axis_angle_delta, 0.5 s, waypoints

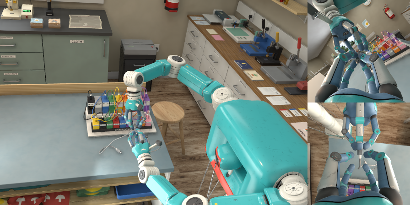R 429 -318 231, -5 36 -93, 77 -58 -26, 33, tips 0 -23 123, 24 0 123, 0 23 123, -23 0 123. L 427 -279 219, 8 -96 25, -100 -8 -1, 8, tips 0 8 123, 12 0 124, 0 -13 120, -9 0 122. Base. Camera 710 752 1123, -26 -78 -56, -97 23 12

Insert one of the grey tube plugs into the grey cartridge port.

right position: 0.2 0.5 -0.4; rotation: 1.00 0.09 -0.02 44.4; gripper: 3.3; thumb: 0.0 0.0 0.0; index: -0.1 0.0 0.0; middle: 0.0 0.0 0.0; ring: -0.1 0.0 0.0
left position: 0.0 0.0 0.0; gripper: 0.0; thumb: 0.0 -1.2 -0.7; index: -2.0 0.0 -1.2; middle: 0.0 0.7 -0.3; ring: 1.4 0.0 -0.9
base: 0.0 0.0 0.0
